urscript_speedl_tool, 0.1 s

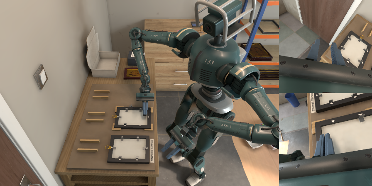R 18 957 870, -2 62 -79, -100 0 3, 2. L 107 832 513, -72 57 -39, -47 0 88, 30. Base. Camera 1870, -1 67 74, 100 2 0

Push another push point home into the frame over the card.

speedl(in_tool([-0.028, -0.003, 0.022, 0.00, 0.00, 0.00]), a=5) # right
rq_move(255) # right
speedl(in_tool([0.000, 0.000, 0.000, 0.00, 0.00, 0.00]), a=5) # left
rq_move(186) # left
set_base([0.000, 0.000, 0.00])
